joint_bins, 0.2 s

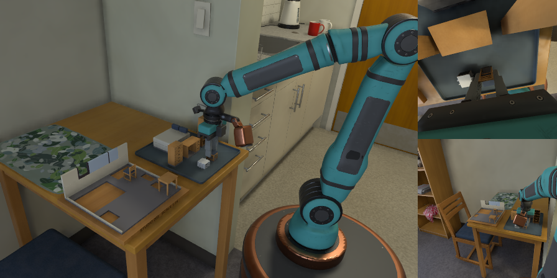R joints -35 -14 132 0 62 -157, 394 231 787, 0 0 -100, 20 -98 0, 25. Camera -316 978 1395, 61 -63 -48, -70 -72 5

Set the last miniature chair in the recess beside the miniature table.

128 127 126 128 132 128 1
